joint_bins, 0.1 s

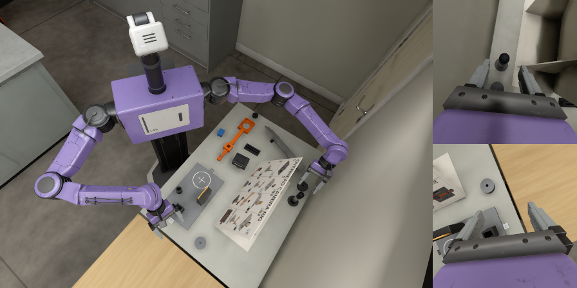R joints 74 49 96 121 30 85 30, 509 -98 145, 47 18 -86, 36 -93 0, 94. L joints 73 79 102 64 100 87 -103, 537 536 158, 34 -50 -80, -82 -57 1, 62. Torso joints 827. Base. Camera 701 -23 1166, -43 20 -88, 33 94 5

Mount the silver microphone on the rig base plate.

128 128 128 128 128 128 128 255 125 125 127 128 131 121 130 168 128 128 128 128
